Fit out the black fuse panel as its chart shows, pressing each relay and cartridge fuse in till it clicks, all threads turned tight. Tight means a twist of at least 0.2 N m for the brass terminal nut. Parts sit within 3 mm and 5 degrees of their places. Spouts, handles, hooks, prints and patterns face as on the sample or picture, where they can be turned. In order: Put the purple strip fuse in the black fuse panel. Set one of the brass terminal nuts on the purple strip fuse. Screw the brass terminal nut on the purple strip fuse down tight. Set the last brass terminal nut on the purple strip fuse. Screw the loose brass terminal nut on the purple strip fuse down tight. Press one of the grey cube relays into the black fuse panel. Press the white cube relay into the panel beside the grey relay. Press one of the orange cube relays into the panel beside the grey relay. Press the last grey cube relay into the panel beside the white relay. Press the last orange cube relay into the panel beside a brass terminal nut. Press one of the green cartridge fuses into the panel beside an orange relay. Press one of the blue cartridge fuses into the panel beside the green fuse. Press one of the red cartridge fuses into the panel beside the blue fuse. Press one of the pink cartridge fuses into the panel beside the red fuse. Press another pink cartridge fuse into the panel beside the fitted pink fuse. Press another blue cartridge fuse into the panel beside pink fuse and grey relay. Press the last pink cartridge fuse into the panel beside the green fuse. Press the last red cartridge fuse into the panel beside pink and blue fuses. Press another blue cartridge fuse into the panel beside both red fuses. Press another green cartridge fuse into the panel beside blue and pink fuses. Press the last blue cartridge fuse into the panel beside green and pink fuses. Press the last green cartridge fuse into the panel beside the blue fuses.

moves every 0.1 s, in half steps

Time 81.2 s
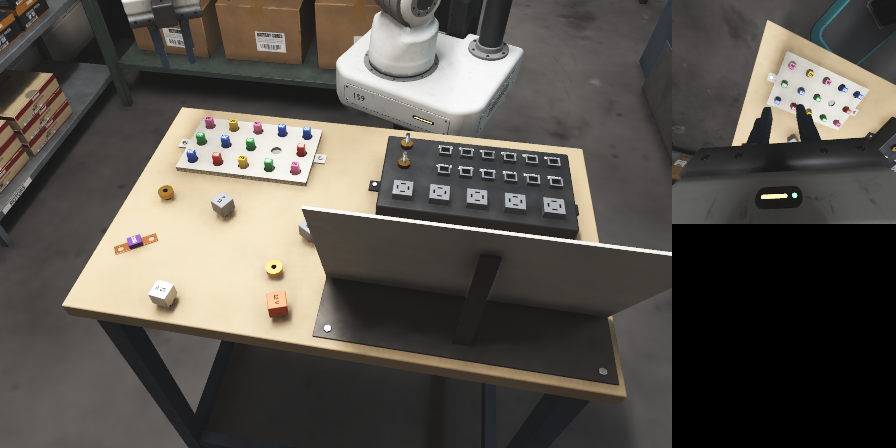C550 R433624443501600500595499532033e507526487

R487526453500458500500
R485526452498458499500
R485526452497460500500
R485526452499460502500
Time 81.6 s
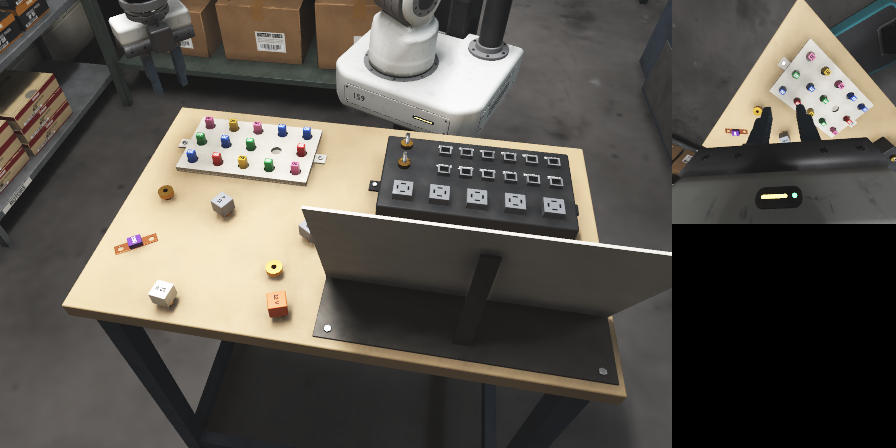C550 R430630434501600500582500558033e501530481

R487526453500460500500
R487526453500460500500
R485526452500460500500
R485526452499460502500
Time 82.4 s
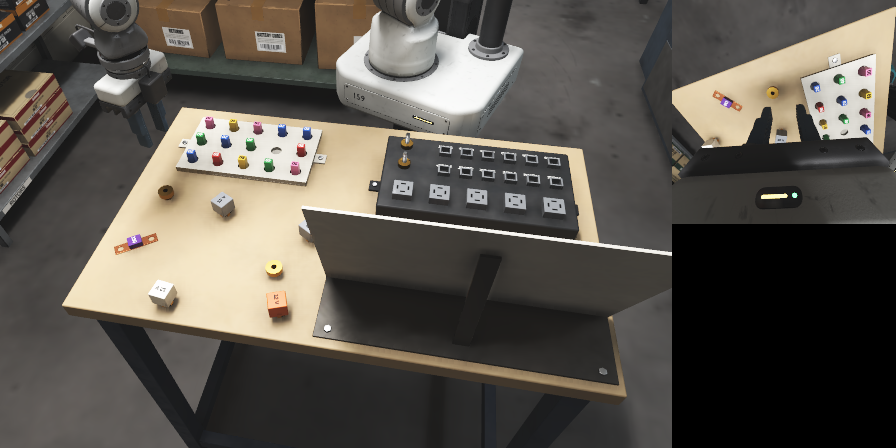C550 R424641414500600501538499592033e490539467

R485526452498460499500
R487526453500458500500
R488528452500458500500
R487526453499460502500
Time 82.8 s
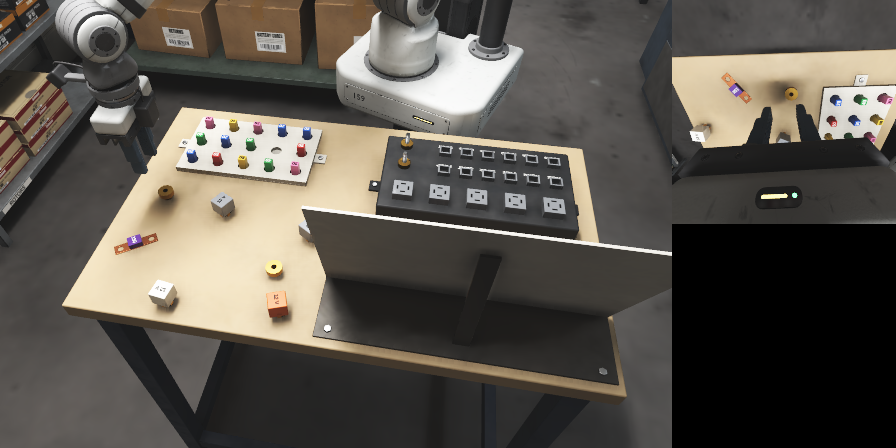C550 R421646405501600501510499599033e486546461

R484526453500460500500
R485526452500460500500
R485528452500460500500
R487526453499460502500
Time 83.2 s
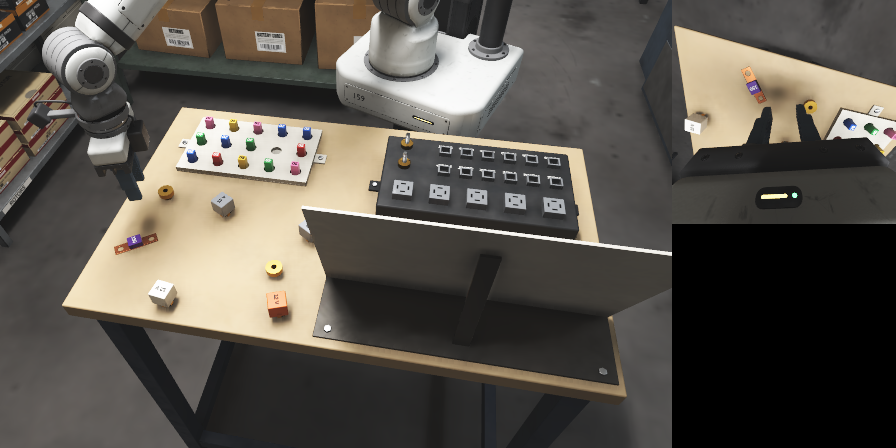C550 R418652395500600501482499598033e482553454

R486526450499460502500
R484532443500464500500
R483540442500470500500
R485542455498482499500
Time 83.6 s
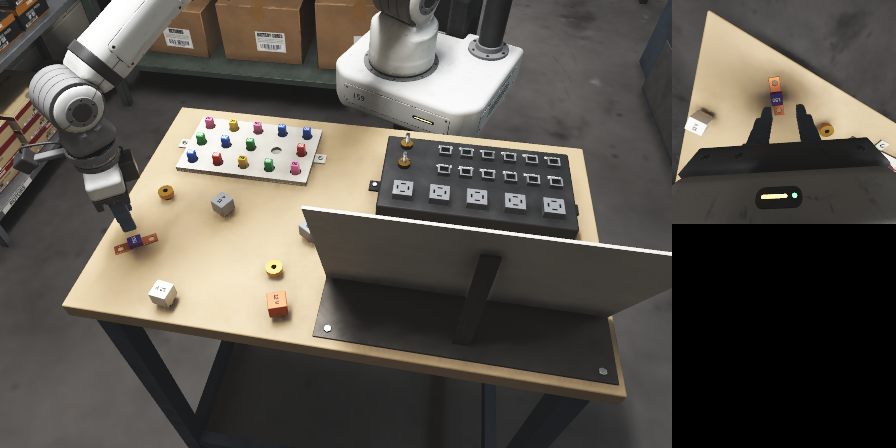C550 R415659384500600501460499592033e478564446

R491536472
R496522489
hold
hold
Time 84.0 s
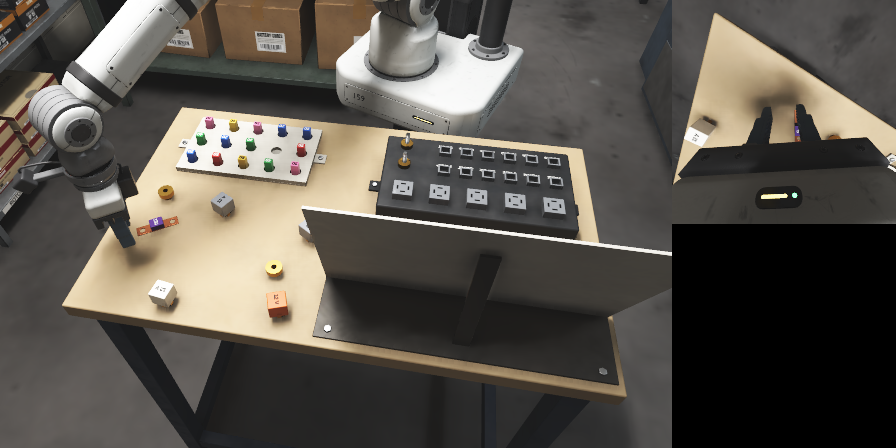C550 R414663382501600500459500591033e476569443

hold
R500498500
R502496501500500500525
R507476503
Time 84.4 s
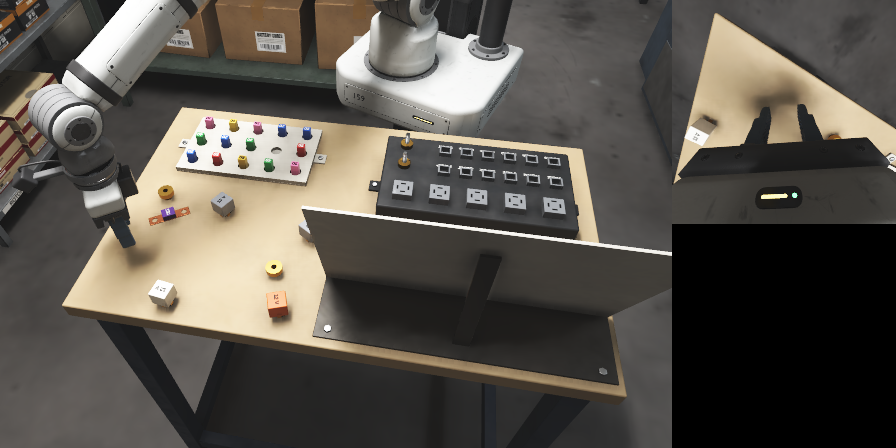C550 R415662382501600500459500591041e476569443

R517452508
R522430510
R524426512
R520438511
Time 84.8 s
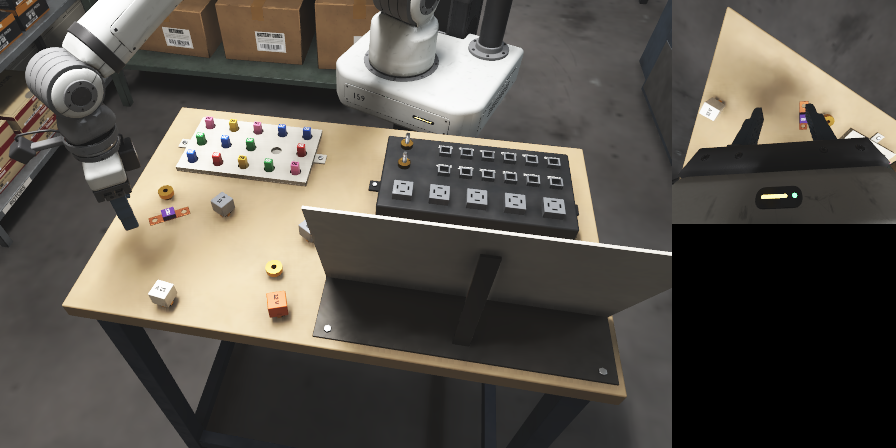C550 R419649384500600500459500591058e480561447

R515456507
R507478503
hold
R500500500
hold
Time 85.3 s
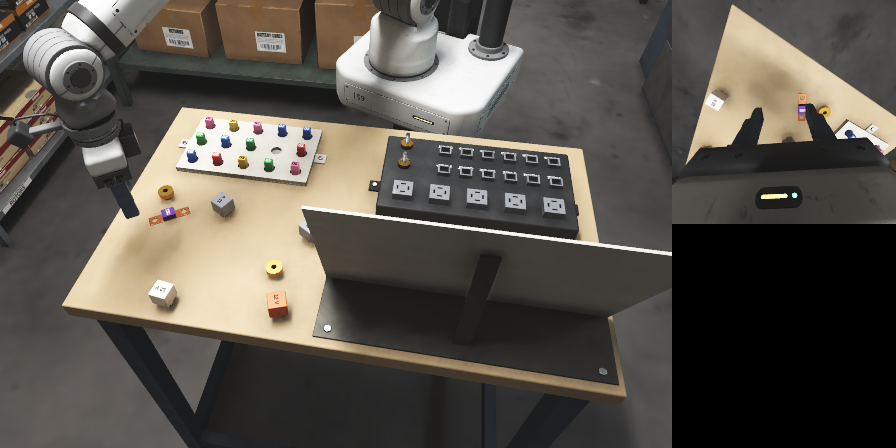C550 R420645384500600500459500591058e482557448

hold
R507514513500500500475
R513532528500502500500
R520548545500504500500
R525556551500504500500
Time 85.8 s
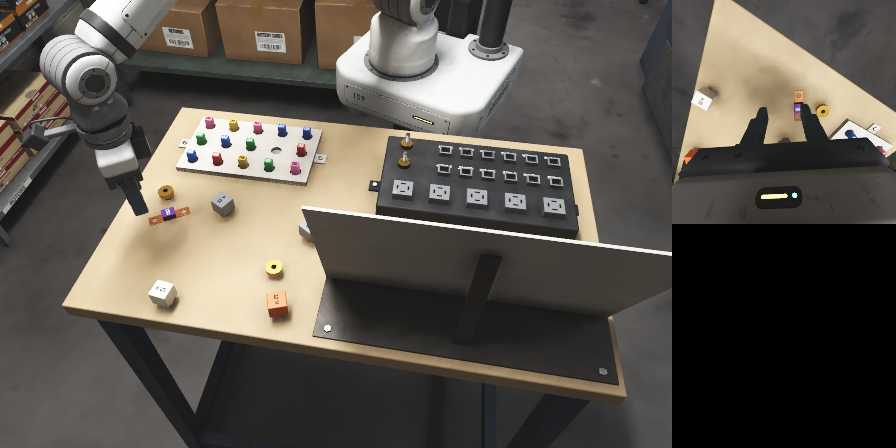C550 R422650389500600500460500592040e483555450

R525558549500504500500
R521552538500504500500
R512542523
R507532513
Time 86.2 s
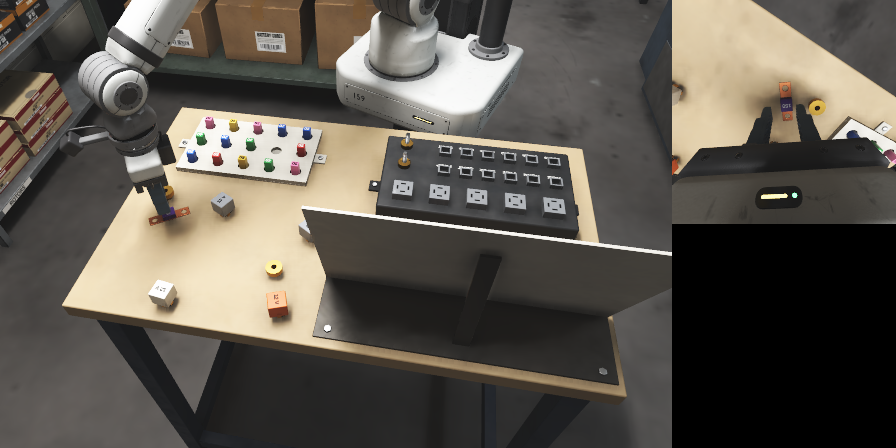C550 R426661397500600500462500593033e484553452

R503518505
hold
R500500500
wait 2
R500508500
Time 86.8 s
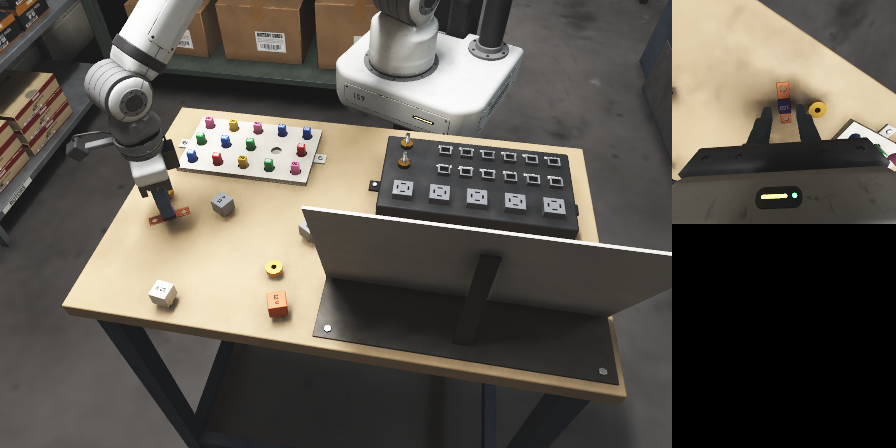C550 R427663398500600500462500593033e483553452

R499518502500498500497
R500526503
R499524502
R500518500
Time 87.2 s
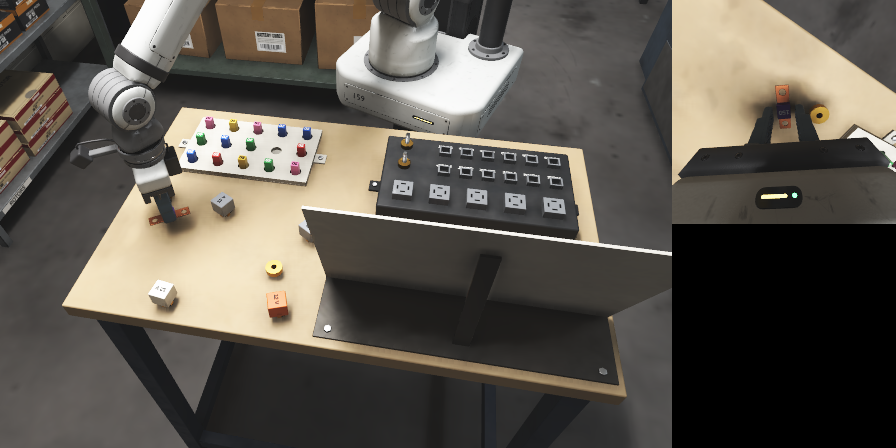C550 R427668398500600500461500592030e482555451

R500510500
hold
hold
R500500500500500500470
hold
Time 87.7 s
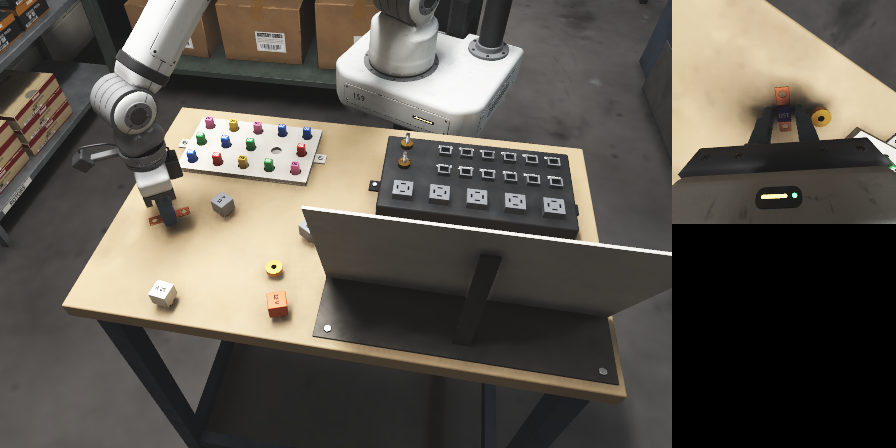C550 R427669398501600500461500592030e482556451

hold
hold
hold
hold
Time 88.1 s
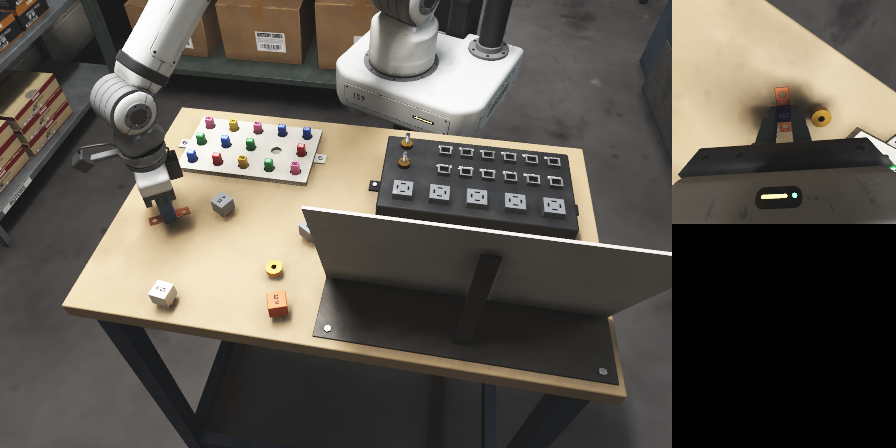C550 R427669398501600500461500592017e481556451

R502494501
R506470502500504500500
R513444503500510500500
R531434507500522500500
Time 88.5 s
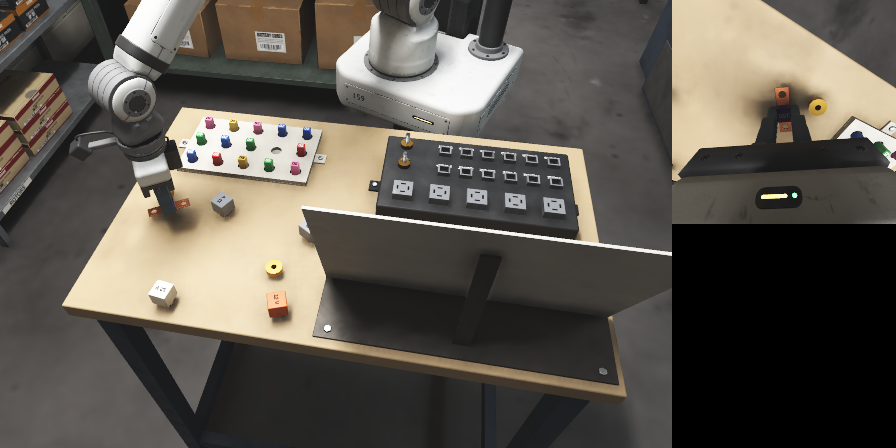C550 R428662398500600500466500594017e484553452

R545444511500532500500
R557460513500540500500
R561474513500542500500
R564486516500542500500
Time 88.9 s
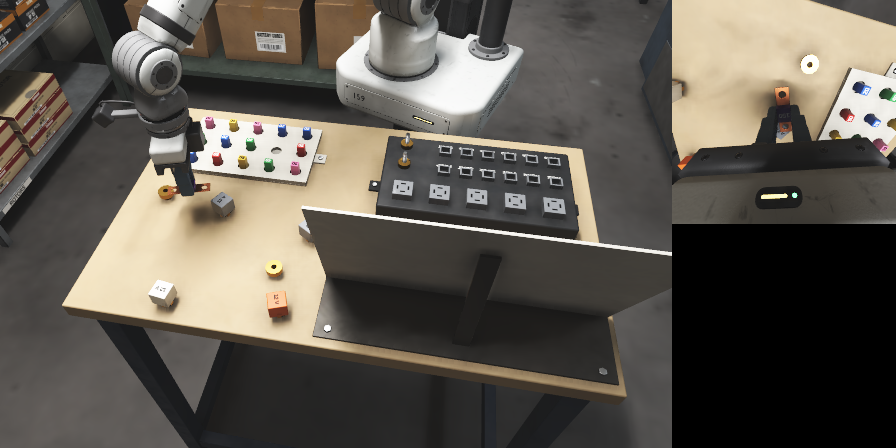C550 R439655401500600500492500600017e492544457

R566490514500540500500
R567492516501540498500
R566490514501542498500
R564492516500542500500
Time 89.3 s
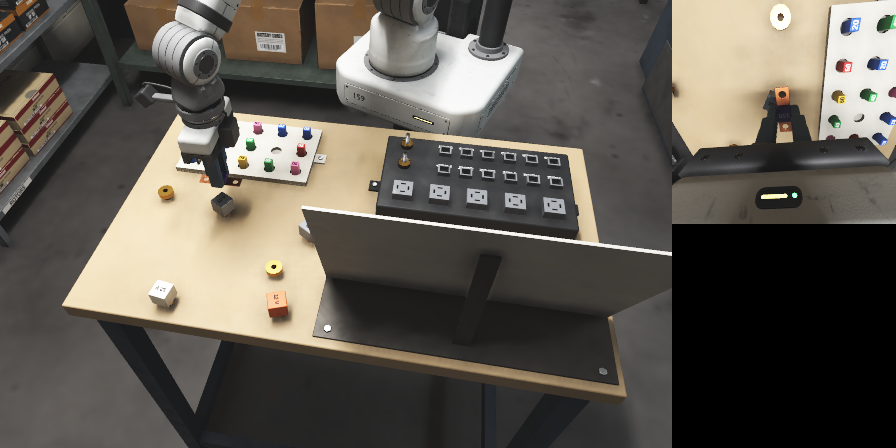C550 R453653404500600500521500598017e500538460

R564492516500542500500
R567492516500542500500
R566492514501542498500
R566492514500540500500
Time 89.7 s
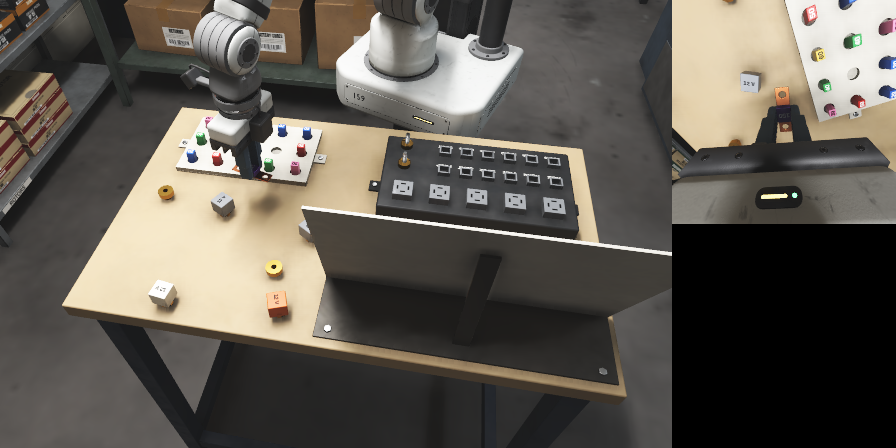C550 R466651407500600500548500588017e507533464

R566492514500540500500
R567490516500542500500
R566490514501542498500
R564492516500542497500
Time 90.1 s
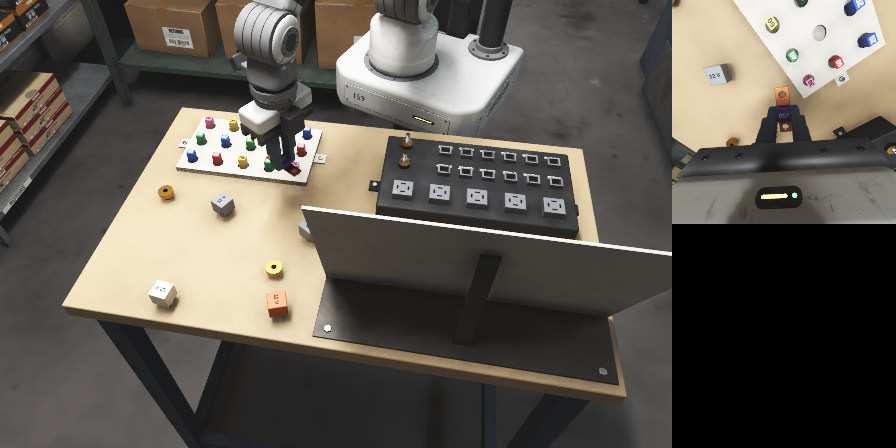C550 R479650410500600500571500570017e515529469

R564492516498542499500
R566492517500542500500
R566492514500540500500
R566492514500540500500
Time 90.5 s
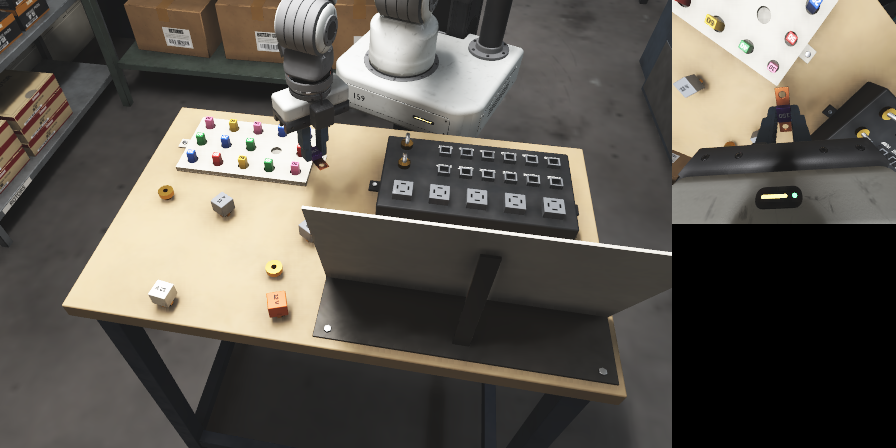C550 R492648412500600500588500547017e521526474

R566492514500542500500
R567492516501542498500
R566492514500542497500
R564492516498542499500
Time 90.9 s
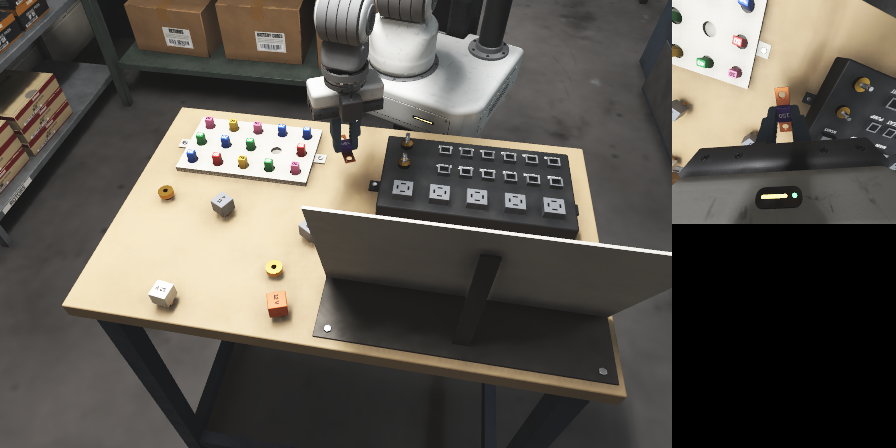C550 R505647415500600500598500520017e527524479

R564492516500542500500
R566492514500542500500
R566492514501540498500
R571492517500536497500
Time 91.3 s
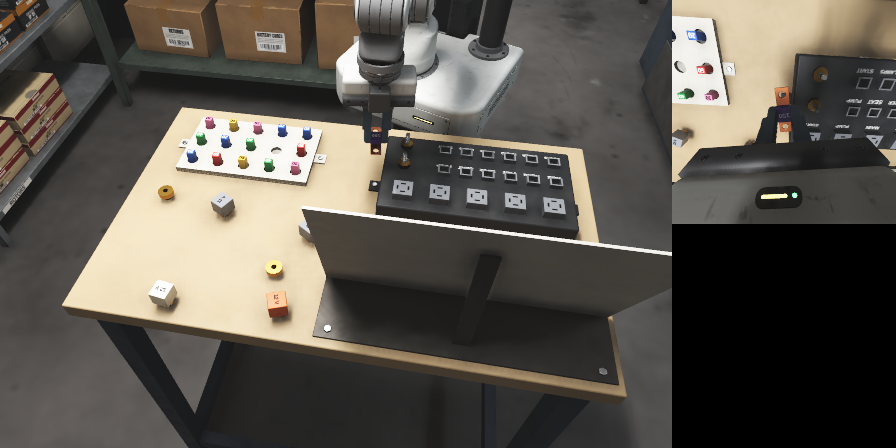C550 R519645418500600500600500492017e532522485

R576496518500530500500
R561508513500518500500
R539516509
R516514503
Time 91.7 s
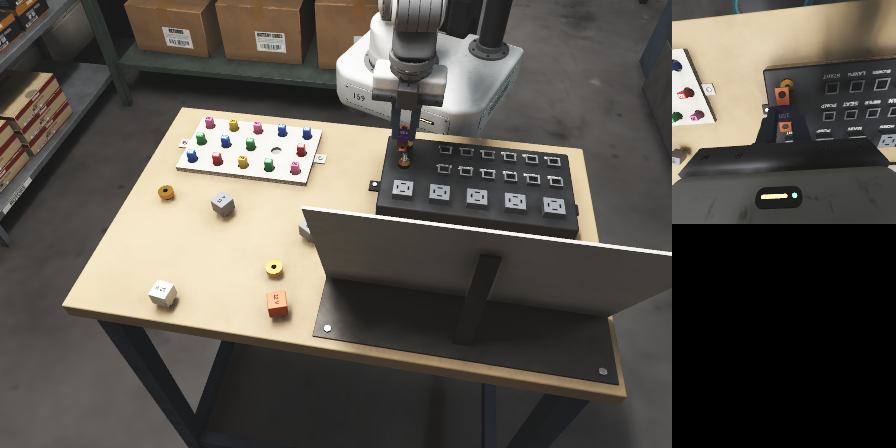C550 R530647421500600500598500481017e535522487

R504506501
hold
hold
R503500500
R507502498
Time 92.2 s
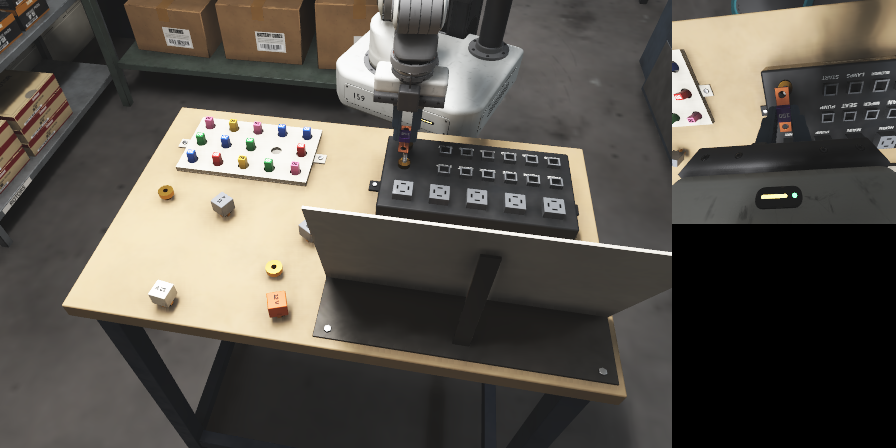C550 R530647421500600500598500481017e535522487

R508504499500502500500
R504508498
R502510501
R500512500
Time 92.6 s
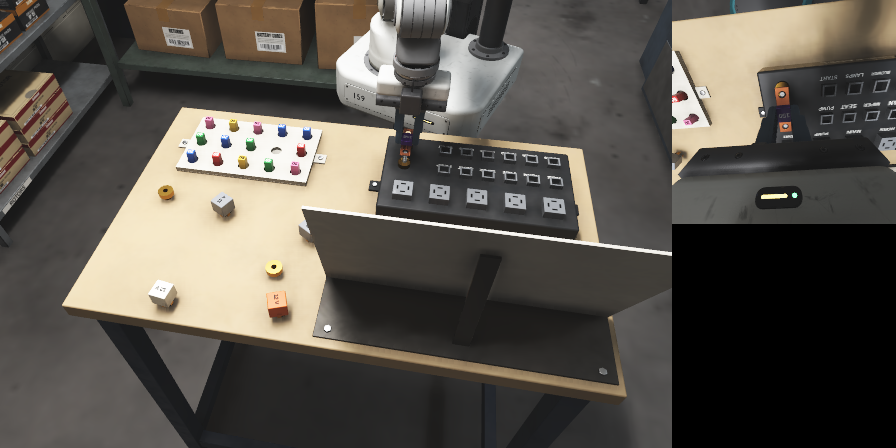C550 R531649421500600500598500480017e535522485

R500512500
R500512500
R500512500
R500512500
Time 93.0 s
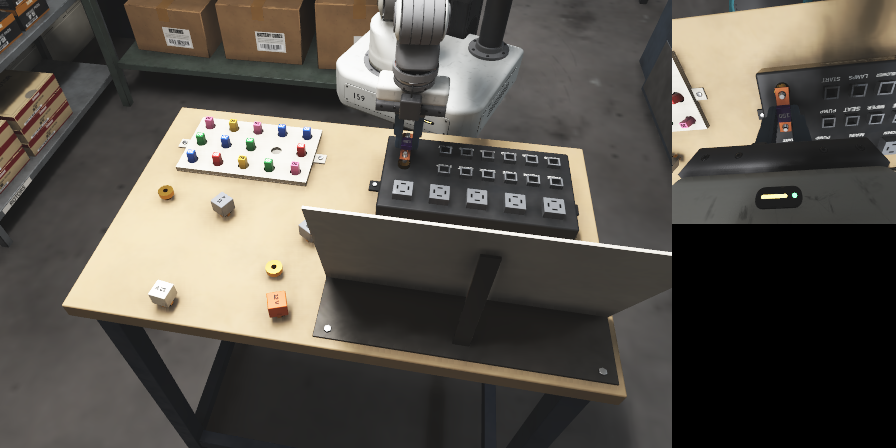C550 R531651421500600500598500480017e535522483

R500512500
R500512500
R500512500
R500512500
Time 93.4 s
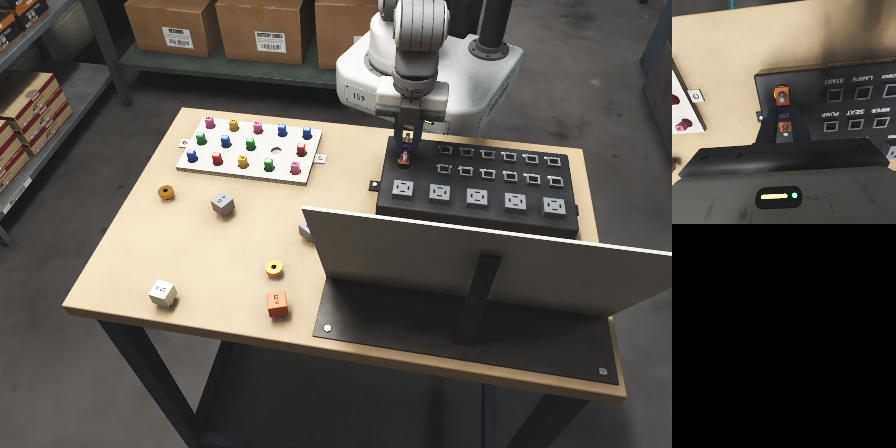C550 R531654421500600500598500480017e535523481

hold
R500500500
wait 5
R500500500500500500511
hold
hold
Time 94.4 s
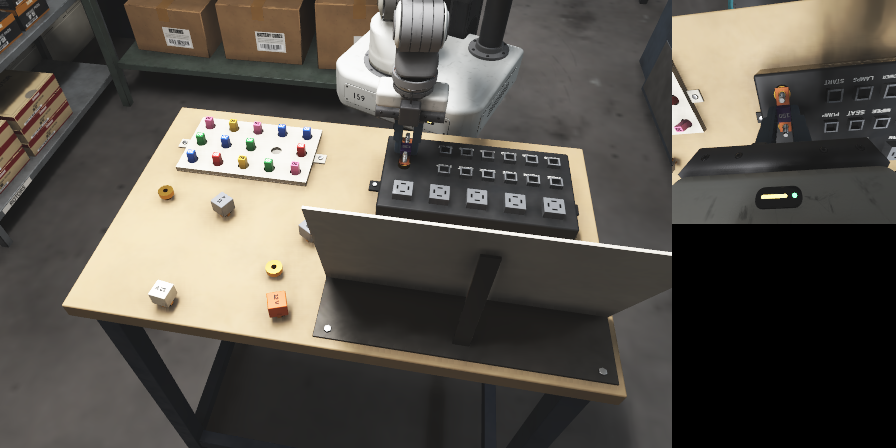C550 R531654421500600500598500480018e535523480

hold
hold
hold
R500496500
R497474497500498500500
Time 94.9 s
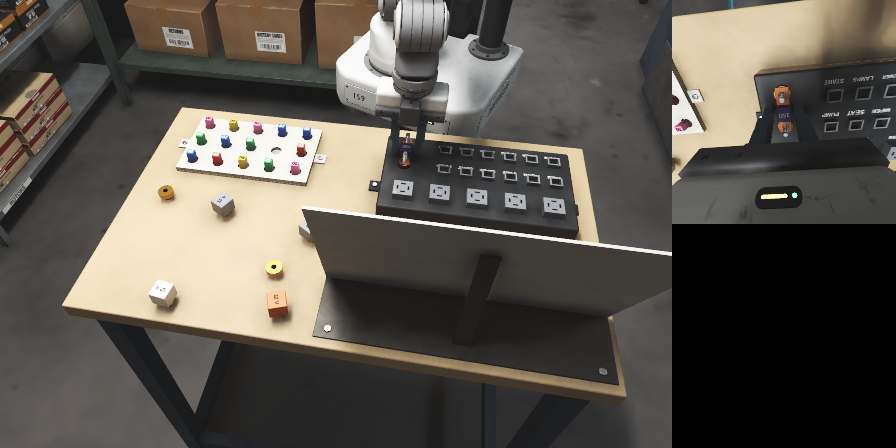C550 R531654421500600500598500480028e535523480

R492450494500496500511
R472444475500490500500
R451456453500482500500
R430484431500474500500
